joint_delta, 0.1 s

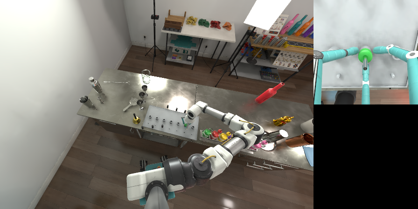R joints 70 76 -97 106 -103 66 -1, 389 -366 38, 0 0 -100, -82 -57 0, 35, tips 0 -23 199, 21 12 199, -20 12 199. Torso joints 539. Base. Camera 39 -23 1147, 49 -8 -87, -17 -98 -1

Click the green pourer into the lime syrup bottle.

R500500500500500500500493t500504500i497498500m504498500
